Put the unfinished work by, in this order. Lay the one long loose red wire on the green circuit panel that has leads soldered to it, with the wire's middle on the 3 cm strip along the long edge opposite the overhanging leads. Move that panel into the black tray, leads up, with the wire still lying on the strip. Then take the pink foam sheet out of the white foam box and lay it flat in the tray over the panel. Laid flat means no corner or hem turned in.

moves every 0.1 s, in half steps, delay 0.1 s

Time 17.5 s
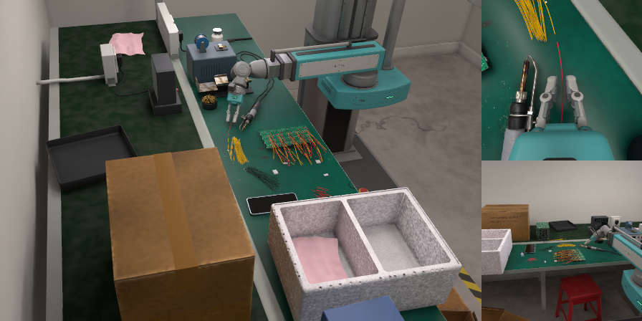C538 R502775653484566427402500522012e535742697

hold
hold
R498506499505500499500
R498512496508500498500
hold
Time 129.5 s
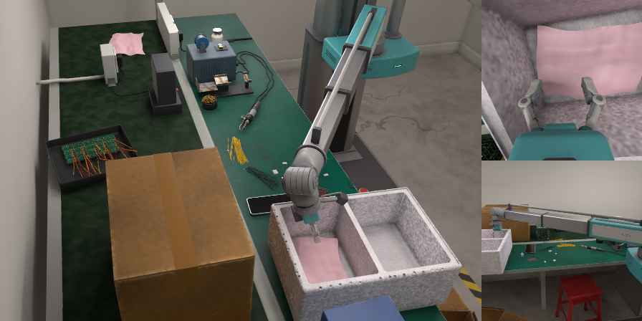C538 R561753487530595504512500401054e555705509

R500554500e499544502
R500554500e499544502
R499554502e499544502
R499552502e499544502
R500546500e497544501
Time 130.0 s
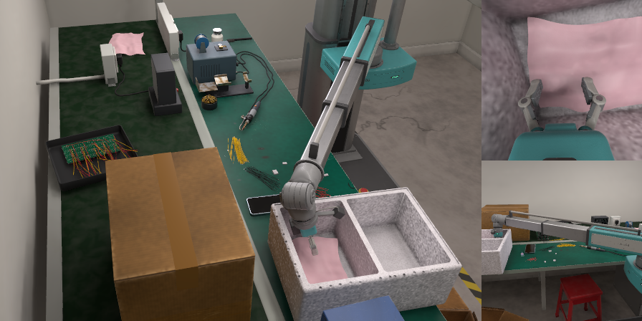C538 R561765487530595504512500401054e554718509

R500534500e496536500
R500516500e497518501
hold
hold
hold
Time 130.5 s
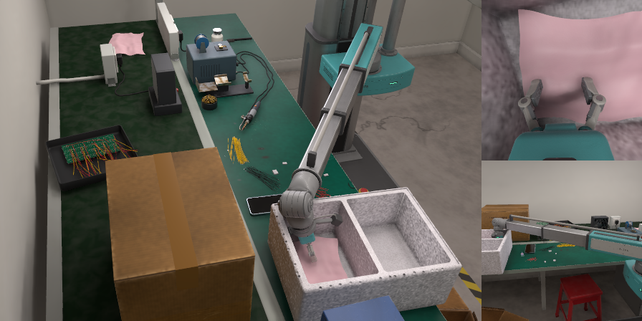C538 R561771487532595504512500401054e554725509

hold
hold
R500500500499500502500
R500502500498500503500
R500502500500500504500
